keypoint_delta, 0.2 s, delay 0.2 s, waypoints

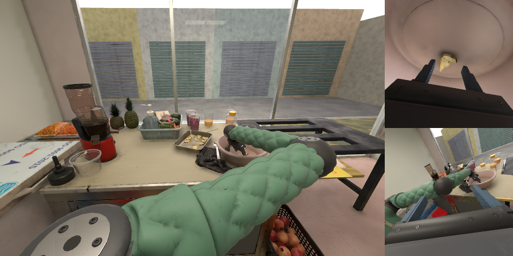R 550 176 237, -68 7 73, 73 21 65, 110. L 322 554 905, 44 86 26, -48 -2 88, 64. Camera 1393, 0 38 92, 100 1 0

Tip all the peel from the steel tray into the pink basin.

R500500500500500500500499500 L480423505487508480452520509
